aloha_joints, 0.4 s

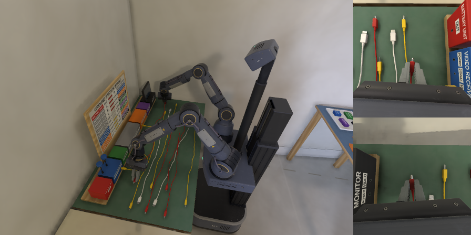R joints 3 40 -15 82 -43 53 95, 545 -425 48, 5 -42 -91, -99 -11 0, 11. L joints -25 48 -41 86 -20 49 91, 545 328 48, 5 42 -91, 99 -12 0, 11. Torso joints 398. Base. Camera 252 860 988, 11 -76 -65, -98 -18 4
[-0.429, 0.833, -0.722, 1.495, -0.349, 0.855, 1.592, 0.10, 0.047, 0.694, -0.257, 1.423, -0.749, 0.924, 1.652, 0.10, 0.398, 0.000, 0.000, 0.000]

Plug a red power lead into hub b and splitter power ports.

[-0.549, 0.790, -0.667, 1.569, -0.423, 0.796, 1.483, 0.00, -0.036, 0.631, -0.211, 1.542, -0.825, 0.851, 1.534, 0.00, 0.398, 0.000, 0.000, 0.000]
